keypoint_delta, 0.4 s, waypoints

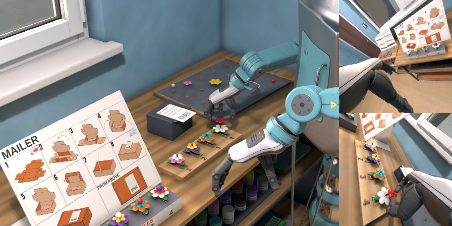R 134 910 1563, 0 100 0, -100 0 5, 10, tips 18 29 107, 18 63 109, 7 45 64. L 131 677 894, 0 100 -1, 100 0 1, 96, tips 15 12 123, 21 -106 124, 4 -106 125. Base. Camera 971, -2 49 87, 100 4 0

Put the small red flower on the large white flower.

R500505494490501500510501498t500502498i501495498m500500500 B500500500
